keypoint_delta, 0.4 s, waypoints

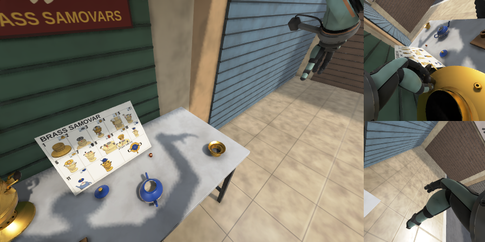R 389 159 430, 0 100 1, 81 -1 59, 81, tips 13 -10 103, 18 89 104, 3 90 105. L -625 445 239, 1 100 1, -78 1 -63, 17, tips 13 -24 104, 20 -55 106, 5 -54 105. Base. Camera 690, 1 63 78, 100 -1 0

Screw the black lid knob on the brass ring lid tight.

R500500501500501499500501499t500500500 L499499500511499509488500491t500492498i499505499m500503499 B500500500
